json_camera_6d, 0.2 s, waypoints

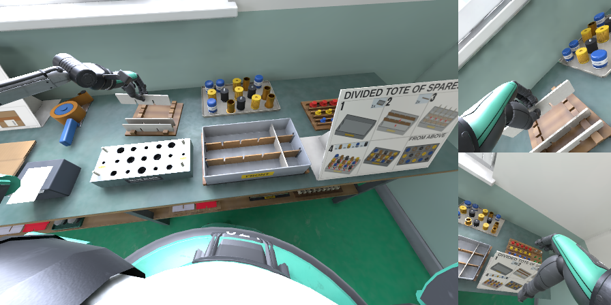R 361 -226 128, 2 52 85, 14 -84 52, 96, tips 15 -12 123, 21 106 124, 4 106 125, -13 107 122, -28 104 102. L -334 -211 590, 5 41 91, -14 91 -40, 0, tips 17 -44 122, 21 -58 124, 4 -57 124, -10 -40 66, -21 -39 60. Base. Head 8 53. Camera 521, -1 -53 -85
{"right": {"position": [0.361, -0.226, 0.128], "rotation": [-0.990, -0.111, 0.088, 0.141, -0.845, 0.516], "gripper": 0.096, "thumb": [0.015, -0.012, 0.123], "index": [0.021, 0.106, 0.124], "middle": [0.004, 0.106, 0.125], "ring": [-0.013, 0.107, 0.122], "little": [-0.028, 0.104, 0.102]}, "left": {"position": [-0.334, -0.211, 0.590], "rotation": [0.989, 0.108, -0.098, -0.139, 0.905, -0.402], "gripper": 0.000, "thumb": [0.017, -0.044, 0.122], "index": [0.021, -0.058, 0.124], "middle": [0.004, -0.057, 0.124], "ring": [-0.010, -0.040, 0.066], "little": [-0.021, -0.039, 0.060]}, "base": [0.000, 0.000, 0.000], "head": [0.144, 0.930]}

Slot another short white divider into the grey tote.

{"right": {"position": [0.362, -0.226, 0.127], "rotation": [-0.990, -0.113, 0.086, 0.142, -0.842, 0.520], "gripper": 0.096, "thumb": [0.015, -0.012, 0.123], "index": [0.021, 0.106, 0.124], "middle": [0.004, 0.106, 0.125], "ring": [-0.013, 0.107, 0.122], "little": [-0.028, 0.104, 0.102]}, "left": {"position": [-0.254, -0.201, 0.577], "rotation": [0.931, 0.280, -0.233, -0.350, 0.867, -0.356], "gripper": 0.000, "thumb": [0.019, -0.059, 0.115], "index": [0.021, -0.051, 0.122], "middle": [0.004, -0.050, 0.120], "ring": [-0.010, -0.040, 0.067], "little": [-0.021, -0.039, 0.059]}, "base": [0.000, 0.000, -0.001], "head": [0.144, 0.929]}
